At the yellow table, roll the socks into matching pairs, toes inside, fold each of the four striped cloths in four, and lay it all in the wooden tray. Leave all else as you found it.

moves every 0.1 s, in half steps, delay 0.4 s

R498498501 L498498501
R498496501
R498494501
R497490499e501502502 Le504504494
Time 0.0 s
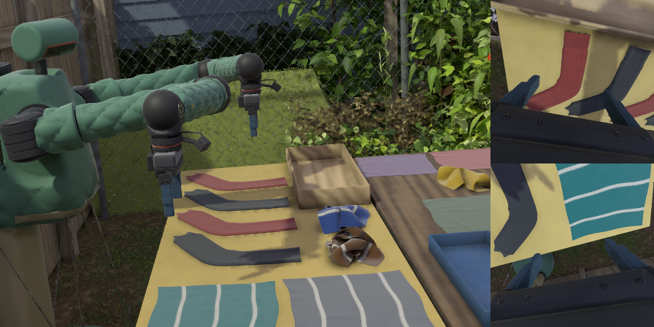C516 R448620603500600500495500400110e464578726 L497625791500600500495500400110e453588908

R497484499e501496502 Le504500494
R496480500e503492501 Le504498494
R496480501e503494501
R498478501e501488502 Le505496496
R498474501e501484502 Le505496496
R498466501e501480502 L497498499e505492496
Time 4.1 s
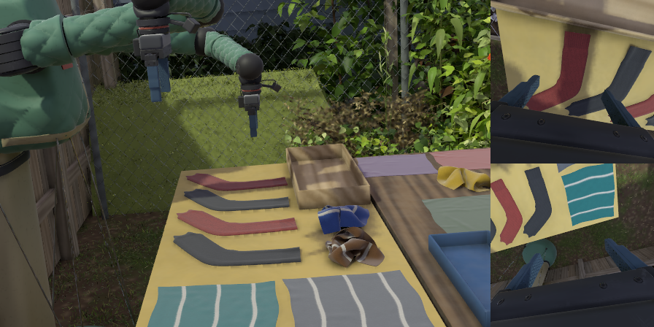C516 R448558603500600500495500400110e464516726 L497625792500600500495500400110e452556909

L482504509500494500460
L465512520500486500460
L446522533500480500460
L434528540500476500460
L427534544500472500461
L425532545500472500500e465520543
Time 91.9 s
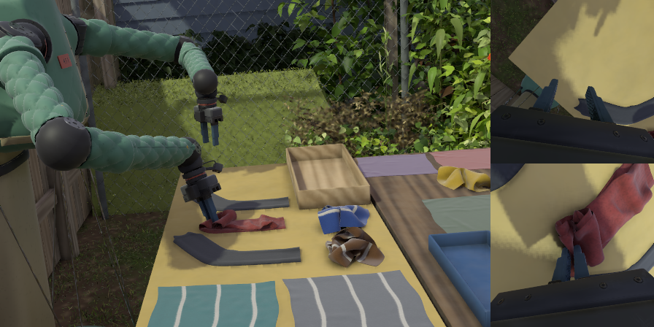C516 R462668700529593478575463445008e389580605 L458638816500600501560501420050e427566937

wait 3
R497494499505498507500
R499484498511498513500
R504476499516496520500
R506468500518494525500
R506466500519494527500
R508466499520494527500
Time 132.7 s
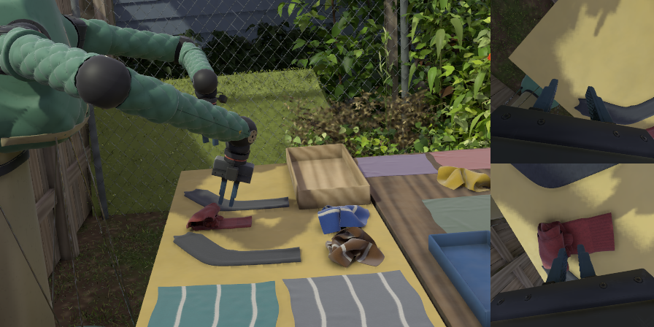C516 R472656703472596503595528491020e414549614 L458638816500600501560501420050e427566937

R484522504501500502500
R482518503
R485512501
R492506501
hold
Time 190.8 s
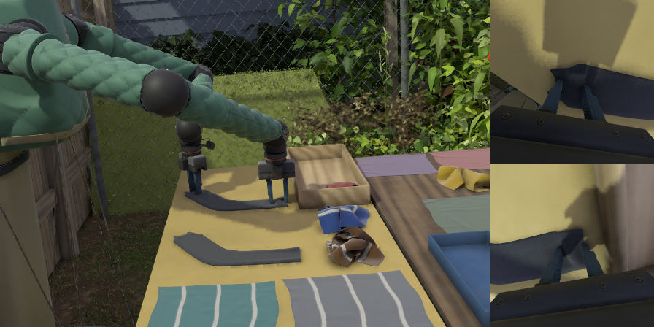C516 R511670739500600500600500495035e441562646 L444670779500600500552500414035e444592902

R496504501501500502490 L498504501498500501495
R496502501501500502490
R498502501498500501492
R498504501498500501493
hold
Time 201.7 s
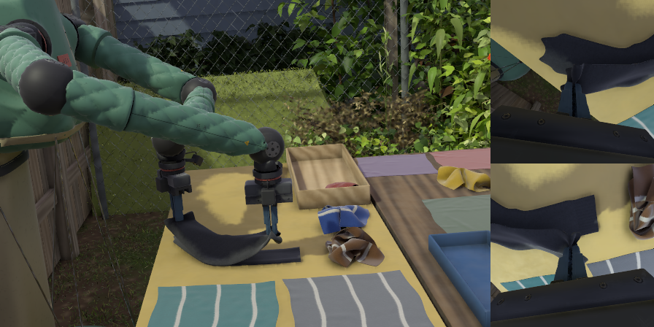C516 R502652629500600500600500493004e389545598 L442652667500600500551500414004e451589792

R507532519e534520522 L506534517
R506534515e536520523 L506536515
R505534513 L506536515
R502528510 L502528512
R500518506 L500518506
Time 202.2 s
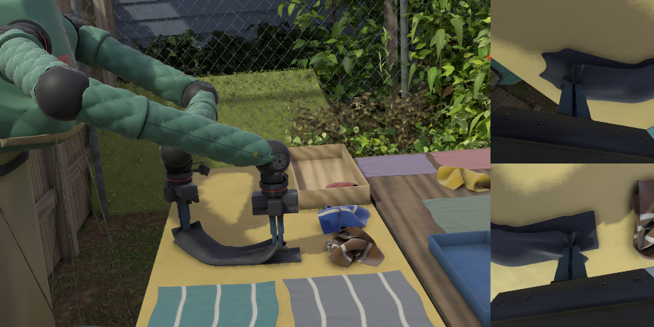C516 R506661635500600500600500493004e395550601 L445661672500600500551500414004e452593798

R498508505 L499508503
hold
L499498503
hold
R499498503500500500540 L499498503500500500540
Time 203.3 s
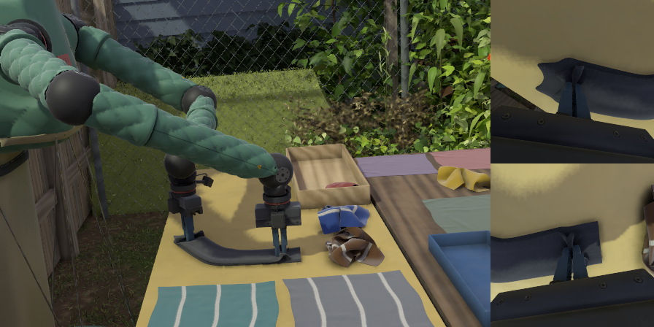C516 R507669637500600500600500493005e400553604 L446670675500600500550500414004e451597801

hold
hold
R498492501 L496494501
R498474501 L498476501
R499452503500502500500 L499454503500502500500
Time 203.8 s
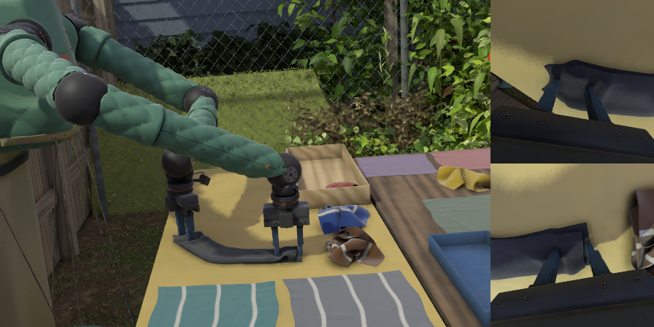C516 R512669637500600500600500493046e403554606 L444670679500600500551500414046e451598804

R497436503500504500500 L499438509
R491434505500506500500 L498436518e515474505
R485434506500508500500 L499438539501498502500e520476525
R480440510500510500500 L504442563e524480547
R474448512500510500500 L506452585500498500500e524486570
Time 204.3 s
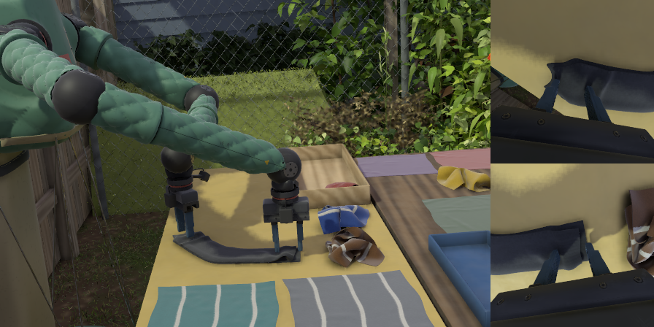C516 R512665637500600500600500493046e401553605 L444665679500600500550500413046e452597805

R470454516500510500500 L506458598500496500500e522488582
R468462516501512502500 L508464602e517490587
R466472517501512502500 L507470604e514492589
R464484518500512500500 L506476598502498499500e510494586
R463494516500514500500 L506482592503496501500e506494579
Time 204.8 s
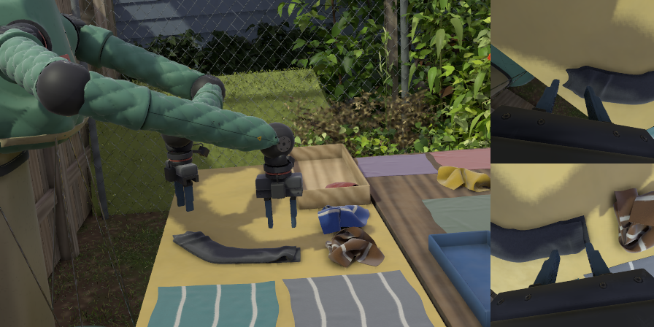C516 R509651638501600500599499486046e395547601 L445652689500600500551500414046e458591817

R466496517500516500500 L507486587e503494578
R465496520500518500500 L509486588500498500500e499492579
R463498522501518502500 L509488588500496500500e498494580
R462496523501518502500 L509486588e495492579
R460498525500516500500 L510488586e492492577
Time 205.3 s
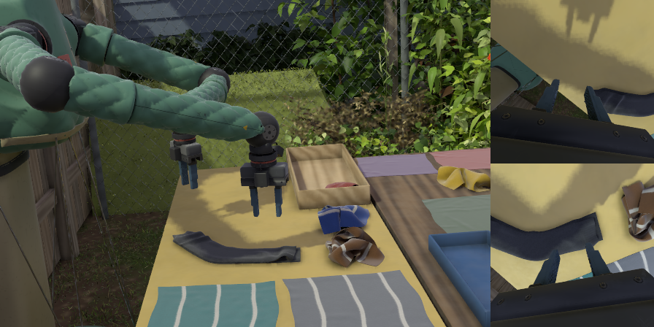C516 R500644642501600500597499476046e388544597 L447644714501600500553500415046e462588842

R458496524500518500500 L512488589500498500500e488488583
R458496526500518500500 L512490589500496500500e486488582
R457496529500518500500 L512490589e483488581
R454498530500516500500 L513492591502496499500e479488582
R453498528500516500500 L513492591e477486581
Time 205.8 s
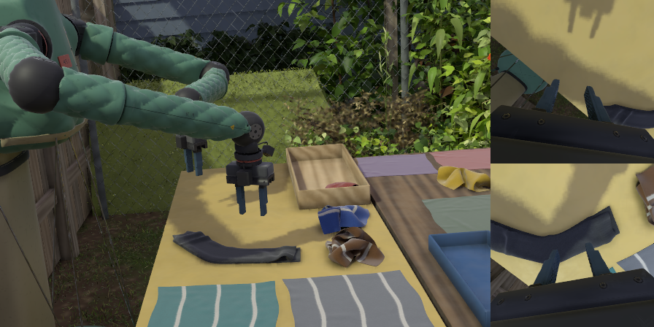C516 R490644647500600500591500459046e383544595 L449641739500600500555500416046e461585865

R452498531501518502500 L513492593501498502500e472484585
R450498533501518502500 L515494593501498502500e469484584
R450496533500516500500 L515494593500496500500e467482583
R449498534500516500500 L515496593
R460496530500514500500e500500500 L511496575500498500500
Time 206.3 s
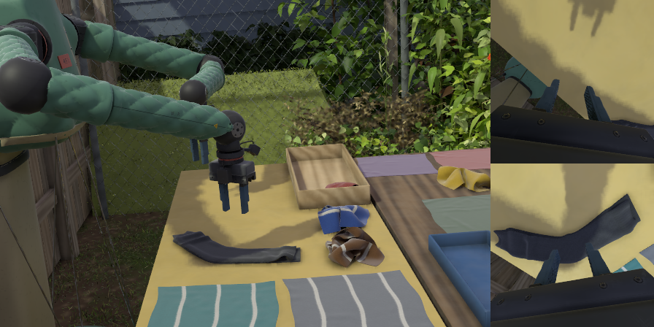C516 R479644654501600500584499445046e377544593 L453639762501600500558500418046e455581888

R472496521500510500500 L506498551
R485498510 L503498526
hold
hold
hold
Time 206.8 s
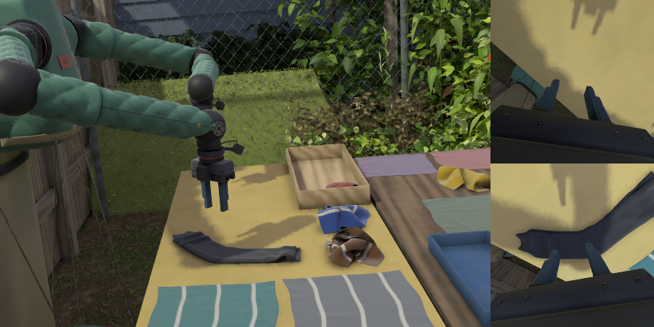C516 R468644662500600500575500434046e372544591 L456638784500600500559500419046e445576911

R497494503
hold
R497494503 L498498505
R498494505
L499496503
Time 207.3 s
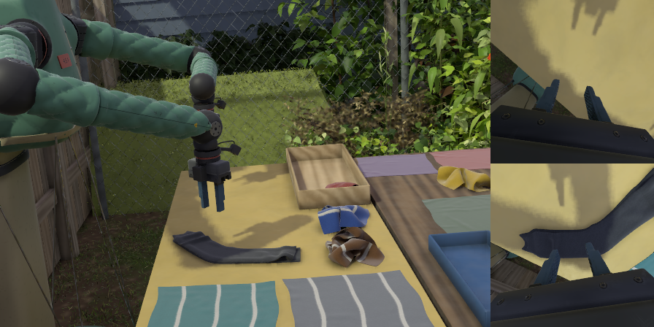C516 R465645663500600500573500432046e371544591 L457638788500600500559500420046e444576914

R497496503
hold
hold
R486496509500502500508
R475498518499504498500
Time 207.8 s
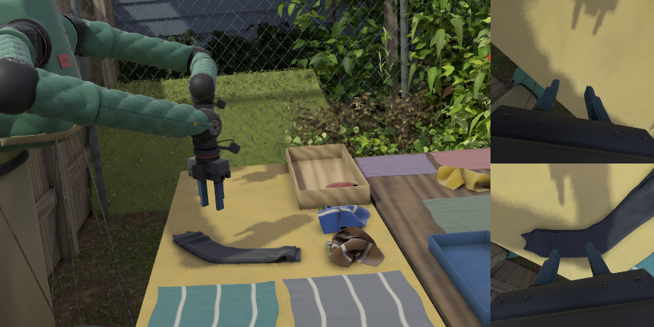C516 R465644664500600500573500432046e371544591 L457638789500600500560500420046e443576914

R462502529497508499500
R457506533497510499500
R456510536497510499500
R457514535497510499500
R461516534497510497500
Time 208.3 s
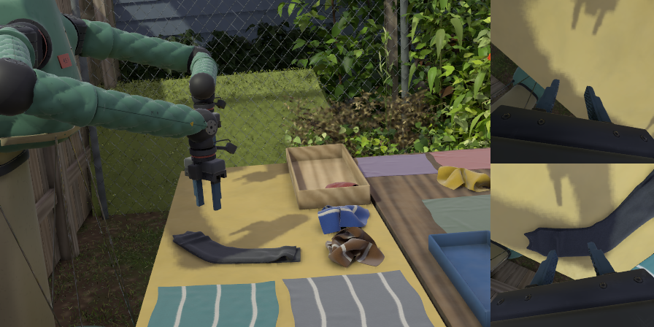C516 R462644666501600500572499430054e370544590 L457638789500600500559500420046e443576914

R465518532499510496500
R469522531499510498500e522506507
R471524530497510499500e526508507
R476524528497508499500
R476530528497508499500
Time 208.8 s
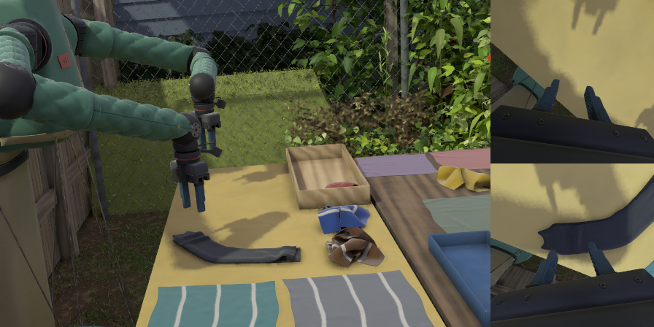C516 R451648674502600497565496424054e369546590 L457638789500600500559500420046e443576914

R482536526497508497500
R486542525495508498500
R489544517497506497500
R493544509
R495536504
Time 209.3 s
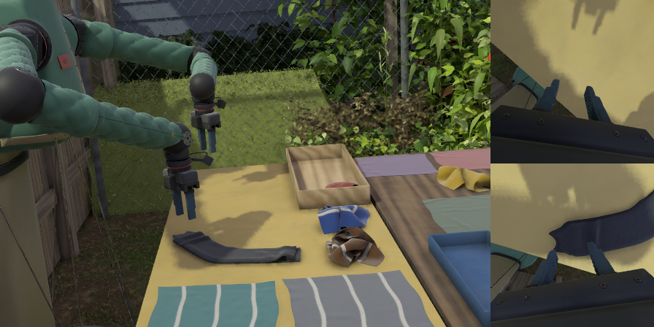C516 R445656681504600495558494419054e373549591 L457638789500600500559500420046e443576914

R496526501
hold
R499502503
hold
hold
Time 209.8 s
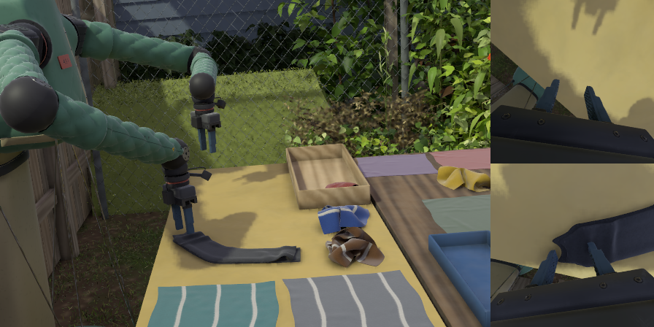C516 R443667684505600493555492417054e378554594 L457638789500600500559500420046e444576914

R498496501
hold
R500498500
hold
R500498500
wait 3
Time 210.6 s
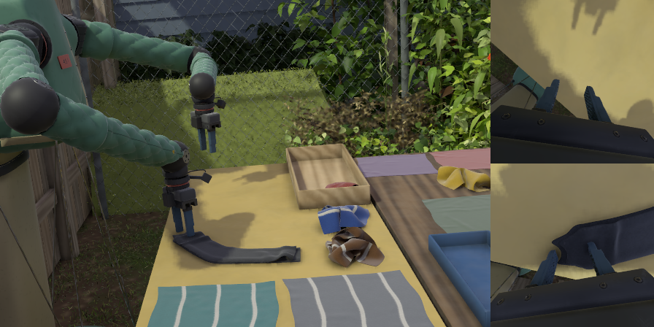C516 R443668684505600493555492417054e378555594 L457638789500600500559500420046e443576914

hold
R498500501
R498502501
R498502501
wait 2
R497498503
hold
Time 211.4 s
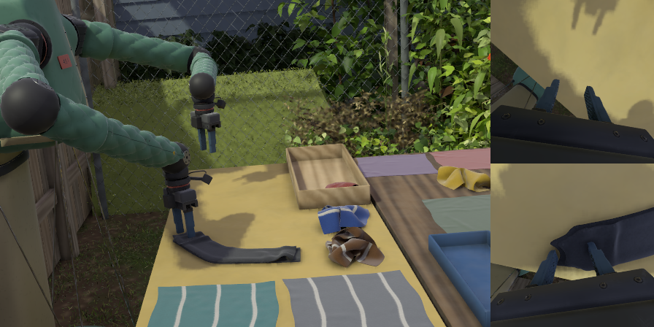C516 R443669683505600493555492417054e378555594 L457638789500600500559500420046e443576914

hold
hold
R498500501
hold
R498502501
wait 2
R498502501495500498460
R500502500486502492460
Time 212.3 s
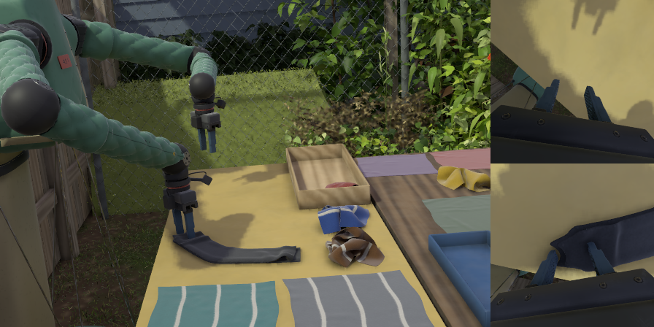C516 R443670683505600493555492417054e378556594 L457638789500600500559500420046e443576914

R501502497481502490460
R501502497486500492490
R498502501494500496495
R498500501497500499500
R496500501500500500495
L497498503
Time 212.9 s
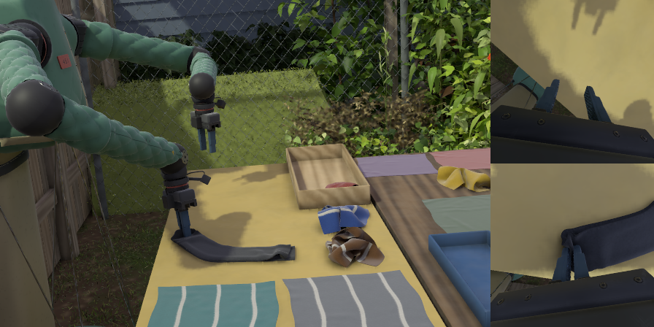C516 R444670683510598485554482418007e381557595 L457638789500600500559500420046e444576914

hold
hold
hold
R499500503500500500490
hold
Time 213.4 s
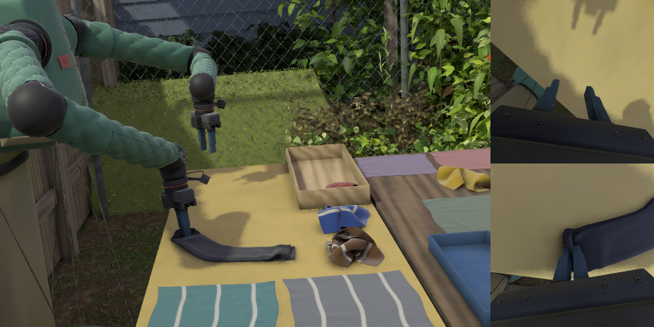C516 R444670683511598484554481418006e381557596 L457638789500600500559500420046e444576914

hold
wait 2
R498490501506500504500
R498480501512500508500
R500470500517500511500
R501464497520498514500
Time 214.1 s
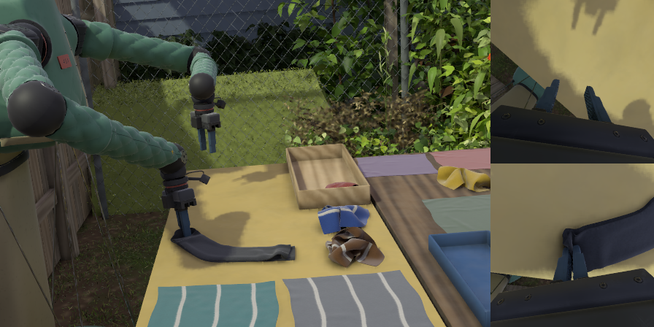C516 R444670683511598483554480418005e381557596 L457638789500600500559500420046e443576914

R501468497523498515500
R502476495525500516500
R502482495528500517500
R502486495528500517500
R504488494528500517500
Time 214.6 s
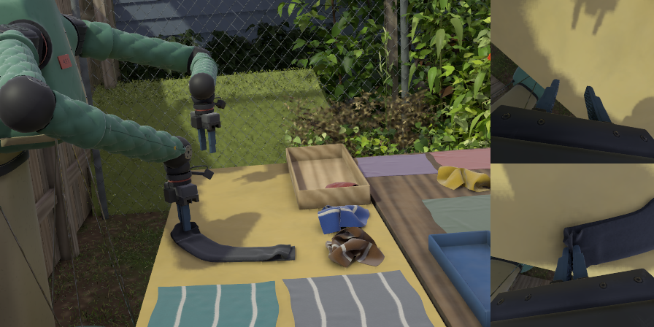C516 R444664682502600496556496417005e377554593 L457638789500600500559500420046e443576914

R504490494528500517500
R504490494528500517500e507498502
R502490493528500517500
R504492492528500517500
R504496492528500517500
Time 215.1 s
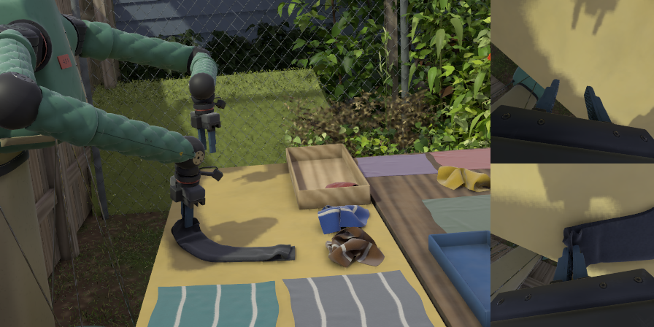C516 R445661680486597520554525419005e371551591 L457638789500600500559500420046e443576914

R505500492526500518500
R505502492526502518500
R507504489528502517500
R507506489528500517500
R508512486528500517500
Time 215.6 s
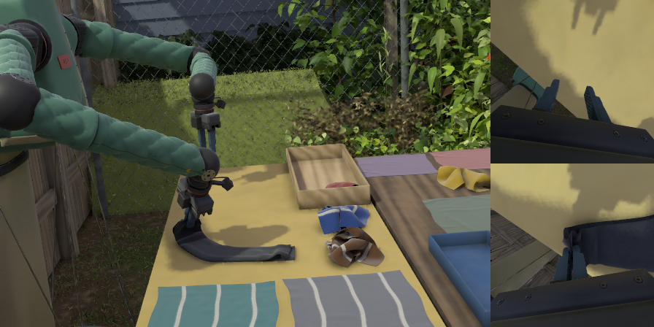C516 R447660678471585543548552429005e370552591 L457638789500600500559500420046e443576914

R510514486525500514500
R506514487517500511500
R503512490512500508500
hold
hold
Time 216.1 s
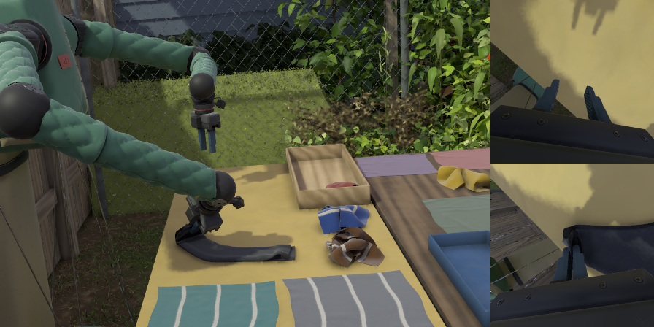C516 R449662674459566562537575445005e374557593 L457638789500600500559500420046e443576914

hold
hold
R504498494
R507500489e522502509
R505500492e522502509
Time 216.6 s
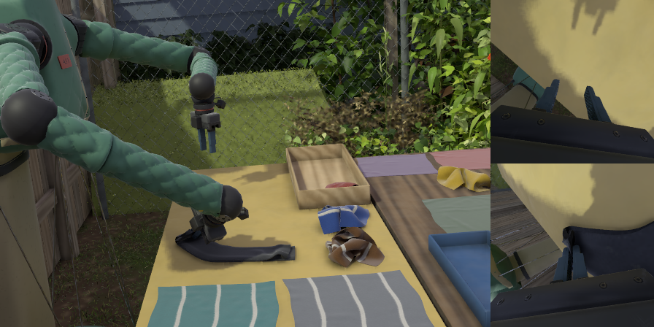C516 R450665673456560567533580450005e377561595 L457638789500600500559500420046e443576914

Re515504507
hold
hold
R498494501500500500521
R502490495
R508486488497500499500
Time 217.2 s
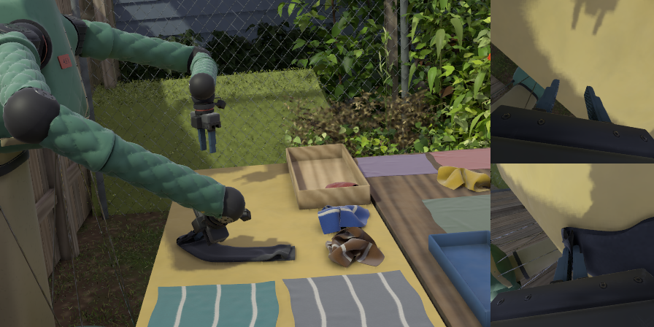C516 R452665671456560567533580450005e378560595 L457638789500600500559500420046e443576914

R513484478495500498500
R517482472492500495500
R511480479486500490500
R505476492480500486500
R500470500475500484500
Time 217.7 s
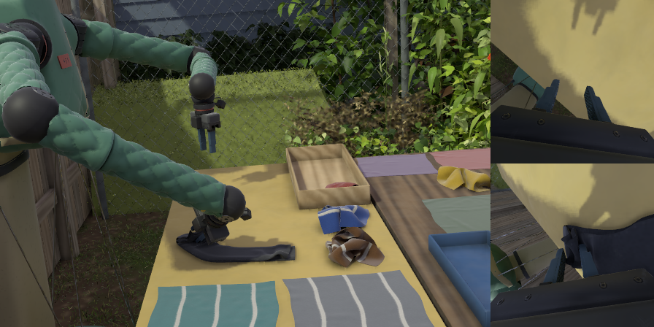C516 R453664669456560566533580450026e378560595 L457638789500600500559500420046e443576914

R499466503472500483500
R499466503470500481500
R498468501470500481500
R498474501470498481500
R498480501470498481500
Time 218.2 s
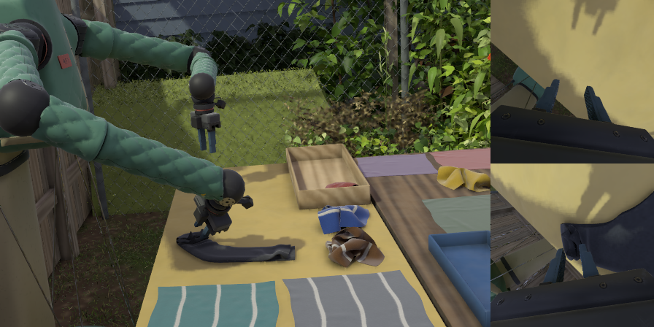C516 R455659665462573557540569439026e374555593 L457638789500600500559500420046e443576914

R497488503469500480500
R496494508471500479500e504490500
R492498512472500481500
R487498518470500481500
R484498521470500481500
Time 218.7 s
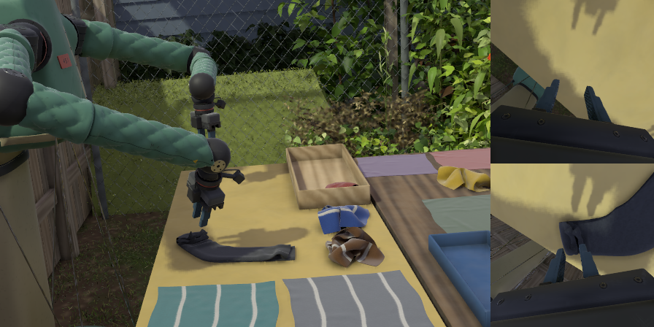C516 R455653665476591535550542424026e368549590 L457638789500600500559500420046e443576914

R482500526470500481500
R481504528470500481500
R480504531472500481500
R483504528477500485500
R488502519483500489500e531504508
